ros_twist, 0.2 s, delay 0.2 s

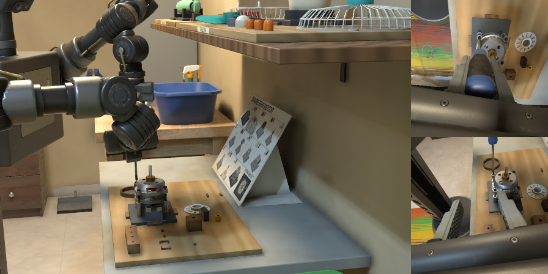R 459 -242 240, -34 81 -47, 90 42 7, 52. L 420 -35 252, 0 -1 -100, 99 16 0, 29. Base. Camera 822 -1457 558, -14 96 -22, 99 14 -1

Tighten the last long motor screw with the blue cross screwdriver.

right_twist: {linear: {x: 0.000, y: 0.000, z: 0.000}, angular: {x: 0.00, y: 0.00, z: 0.00}}
right_gripper: {position: 0.052}
left_twist: {linear: {x: -0.004, y: 0.000, z: -0.014}, angular: {x: 0.00, y: -0.01, z: 0.01}}
left_gripper: {position: 0.001}
cmd_vel: {linear: {x: 0.000, y: 0.000}, angular: {z: 0.00}}
